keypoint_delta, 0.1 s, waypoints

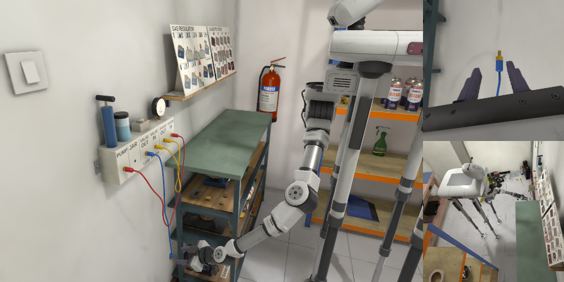R -117 883 875, -77 45 44, -32 33 -89, 46. Base. Camera 1392, 0 38 93, 100 -1 0

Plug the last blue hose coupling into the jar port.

R470516518489511482487486476 B500500500
